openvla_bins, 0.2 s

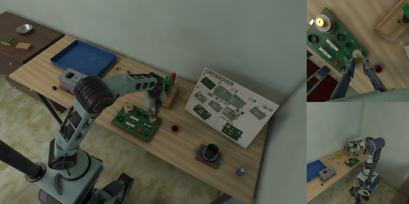R 3 73 1090, -1 60 80, 84 -43 33, 23. Base. Camera 1010, 1 -60 -80

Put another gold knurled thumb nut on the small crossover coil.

123 128 133 128 128 128 1 128 128 128
